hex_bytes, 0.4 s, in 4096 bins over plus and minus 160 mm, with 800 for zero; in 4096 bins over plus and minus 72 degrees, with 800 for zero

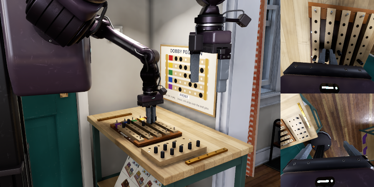R 160 121 608, 0 100 0, 29 0 -96, 110. L 44 388 1089, 2 100 -4, -85 0 -52, 12. Base. Camera 1252, 0 24 97, 100 1 0

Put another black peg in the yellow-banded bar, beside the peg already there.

8008008008008008000008078008268017FA801CB5800800800
